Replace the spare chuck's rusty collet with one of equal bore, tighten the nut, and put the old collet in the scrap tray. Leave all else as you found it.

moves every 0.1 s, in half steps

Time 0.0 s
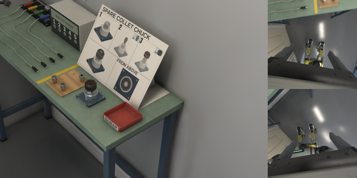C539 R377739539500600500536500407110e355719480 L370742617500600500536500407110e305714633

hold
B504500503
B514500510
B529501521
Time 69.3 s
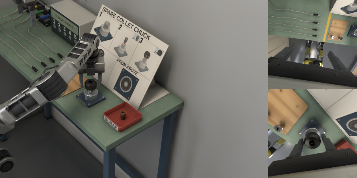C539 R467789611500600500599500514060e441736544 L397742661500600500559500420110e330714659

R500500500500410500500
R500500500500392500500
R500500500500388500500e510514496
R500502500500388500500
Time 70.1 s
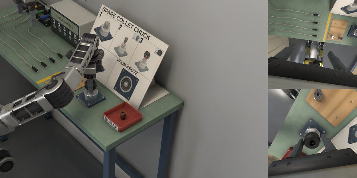C539 R467789611500600500484500599060e446744543 L397742661500600500559500420110e330714659

R500500500500386500500e507512499
R500500500500388500500
R500500500500388500500
R500500500500388500500
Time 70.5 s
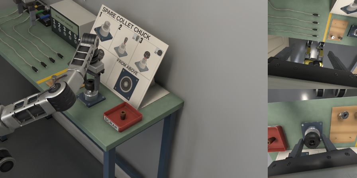C539 R467789611500600500422500563060e448747543 L397742661500600500559500420110e330714659

R500500500500388500500
R500500500500388500500e504510500
R500502500500388500500
R500500500500386500500
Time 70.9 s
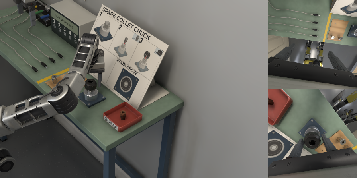C539 R467789611500600500401500484060e450750543 L397742661500600500559500420110e330714659

R500500500500386500500
R502500501500388500500e504510502
R500500500500388500500
R500500500500388500500
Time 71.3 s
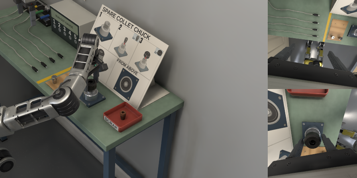C539 R467789611500600500455500411060e451753543 L397742661500600500559500420110e330714659

R500500500500388500500
R500502500500388500500e504508502
R500500500500388500500
R500500500500386500500
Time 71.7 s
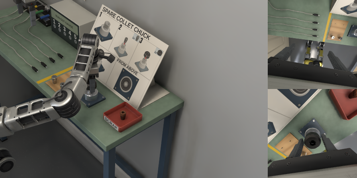C539 R467789611500600500536500407060e452755543 L397742661500600500559500420110e330714659

R500500500500394500500
R500500500498434499500
R500500500498476499500
R500500500500496500500
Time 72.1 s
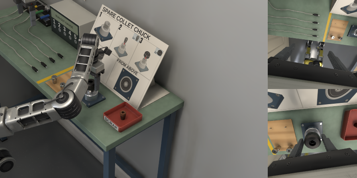C539 R467789611500600500577500436060e452757544 L397742661500600500559500420110e330714659

R500500500
R500500500500500500460
R499500502500500500460
R500500500500500500460
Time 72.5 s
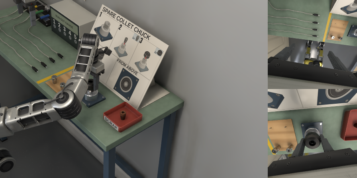C539 R467789611500600500577500436049e452757544 L397742661500600500559500420110e330714659

R500500500500500500490
R500500500500508500490
R500500500500548500490
R500500500500590500500e495486496
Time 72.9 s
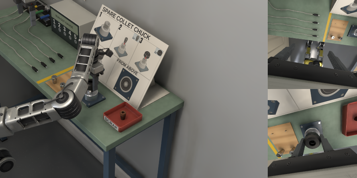C539 R467789611500600500560500420049e452757544 L397742661500600500559500420110e330714659

R500500500500608500500
R500500500500612500500
R499500502500612500500
R499500502500612500500
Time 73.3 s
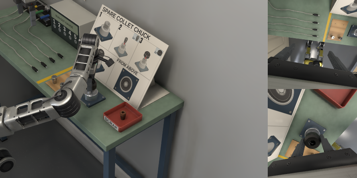C539 R467789611500600500492500400049e451754543 L397742661500600500559500420110e330714659

R499500502500612500500e493484497
R499500502500614500500
R499500502500614500500
R499500502500612500500
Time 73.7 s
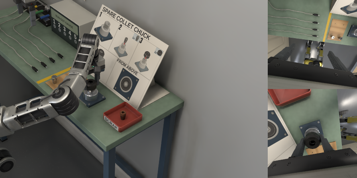C539 R467789611500600500414500448049e450751543 L397742661500600500559500420110e330714659

R499500502500612500500
R499500502500612500500e492482499
R499500502500614500500
R499500502500614500500
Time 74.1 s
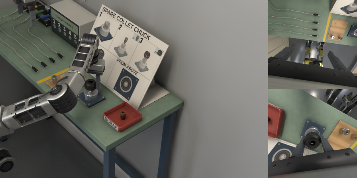C539 R467789611500600500404500529049e449748542 L397742661500600500559500420110e330714659

R499500502500612500500
R499500502500612500500
R499500502500612500500e488480502
R501500503500612500500
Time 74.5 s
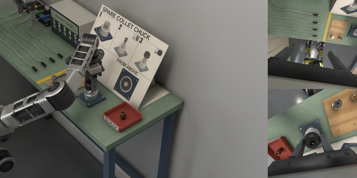C539 R467790611500600500457500590049e447745542 L397742661500600500559500420110e330714659

R501500503500614500500
R502500501500614500500
R500500500500612500500
R500500500500612500500e488480503
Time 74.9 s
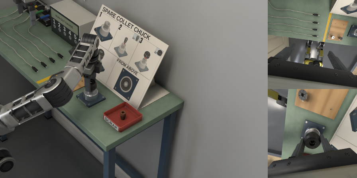C539 R467790611500600500539500592049e445742543 L397742661500600500559500420110e330714659

R500500500500614500500
R500500500500614500500
R500500500500612500500
R500500500500604500500
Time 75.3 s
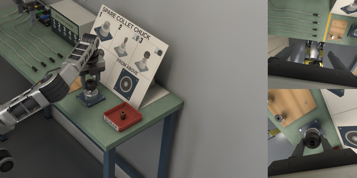C539 R467790611500600500594500533049e442738543 L397742661500600500559500420110e330714659

R500500500500566500500
R500500500500524500500
R500500500500504500500
hold
R500500500500500500511
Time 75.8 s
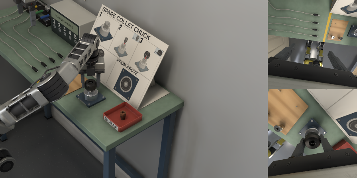C539 R467790611500600500599500514049e442737544 L397742661500600500559500420110e330714659

hold
hold
hold
R500500500500492500500e497496501
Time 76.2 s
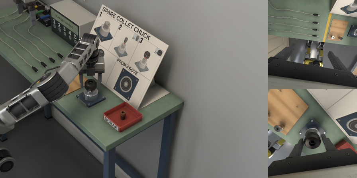C539 R467790611500600500599500514060e442737544 L397742661500600500559500420110e330714659

R500500500500454500500e503502499
R500500500500412500500
R500502500500392500500
R500500500500388500500
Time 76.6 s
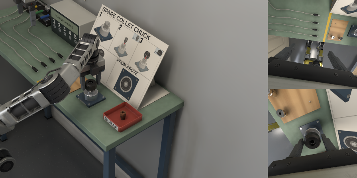C539 R467790611500600500584500555060e443739543 L397742661500600500559500420110e330714659

R500500500500386500500
R500500500500388500500
R500500500500388500500e507512499
R500500500500388500500
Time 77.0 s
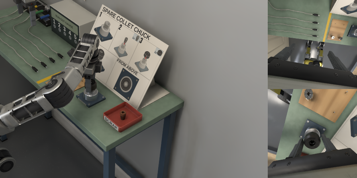C539 R467790611500600500505500600060e446743543 L397742661500600500559500420110e330714659

R500500500500388500500
R500500500500386500500
R500500500500386500500
R500500500500388500500e505512498
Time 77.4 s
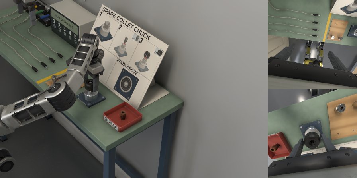C539 R467790611500600500429500570060e448747543 L397742661500600500559500420110e330714659

R500500500500388500500
R500500500500388500500
R500502500500388500500
R500502500500388500500
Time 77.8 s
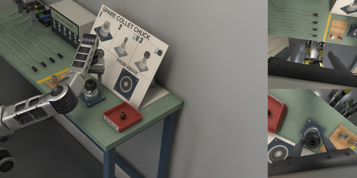C539 R467790611500600500400500495060e450750543 L397742661500600500559500420110e330714659

R500500500500388500500e504508500
R500500500500386500500
R500500500500386500500
R500500500500388500500
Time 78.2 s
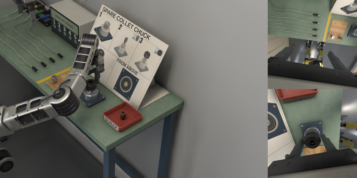C539 R467790611500600500438500422060e451752543 L397742661500600500559500420110e330714659

R500500500500388500500
R500500500500388500500e503508503
R500500500500388500500
R500500500500388500500
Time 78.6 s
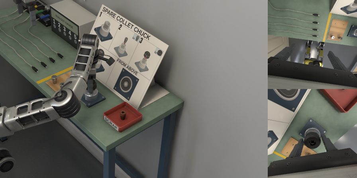C539 R467790611500600500516500401060e452755543 L397742661500600500559500420110e330714659

R500500500500386500500
R500500500500394500500
R500500500498434499500e499500502
R500500500498476499500
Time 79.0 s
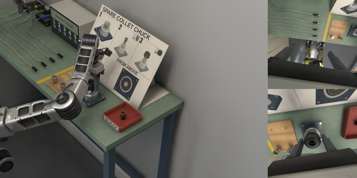C539 R467790611500600500576500435060e452757544 L397742661500600500559500420110e330714659

hold
hold
R500500500500500500460
R500500500500500500460
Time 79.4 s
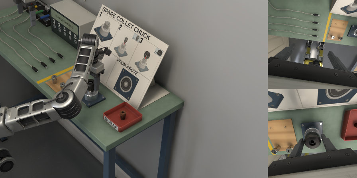C539 R467790611500600500577500436049e452756544 L397742661500600500559500420110e330714659

R500500500502500501460
R499500502502500501490
R499500502500508500490
R499500502500548500490
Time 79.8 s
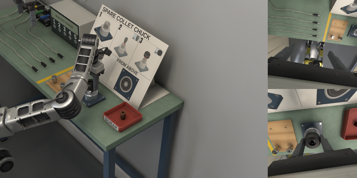C539 R467790611500600500576500435049e452756544 L397742661500600500559500420110e330714659

R500500500500590500500
R500500500500608500500
R500500500500612500500e495486496
R499500502500612500500
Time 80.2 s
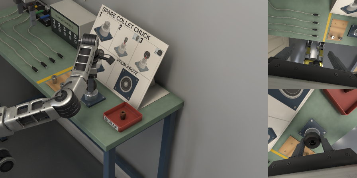C539 R467790611500600500502500400049e452755543 L397742661500600500559500420110e330714659

R499500502500612500500
R499500502500614500500
R500500500500614500500
R500500500500612500500e493484497
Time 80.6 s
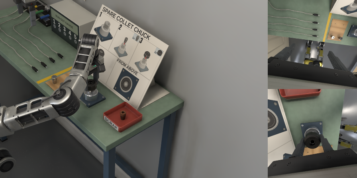C539 R467790611500600500427500432049e451753543 L397742661500600500559500420110e330714659

R500500500500612500500
R500500500500614500500
R500500500500614500500
R500500500500612500500e492484499
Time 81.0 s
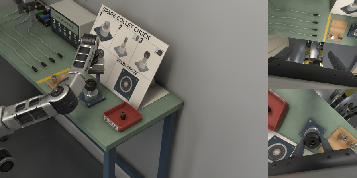C539 R467790611500600500400500509049e450750543 L397742661500600500559500420110e330714659

R500500500500612500500
R500500500500612500500
R500500500500612500500
R500500500500614500500
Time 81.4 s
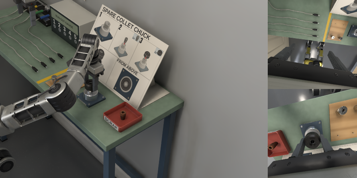C539 R467790611500600500439500580049e448747542 L397742661500600500559500420110e330714659

R500500500500614500500e489480500
R500500500500612500500
R500500500500612500500
R500500500500614500500
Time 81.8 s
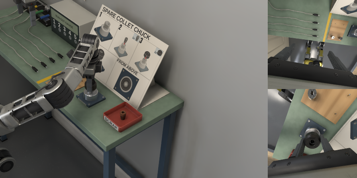C539 R467790611500600500519500598049e446743542 L397742661500600500559500420110e330714659

R500500500500614500500
R499500502500612500500e485478505
R499500502500612500500
R499500502500612500500
